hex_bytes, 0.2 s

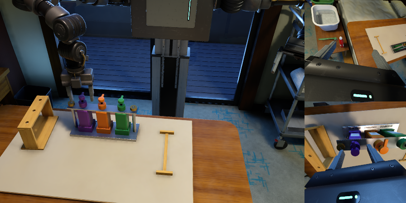R -273 637 846, 0 100 0, 100 0 6, 68. L 467 473 759, -42 64 -65, -85 -3 53, 110. Base. Camera 820, 0 61 79, 100 -1 0

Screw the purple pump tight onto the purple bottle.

80B8028017FD80132E60E800800800800800800000800800800
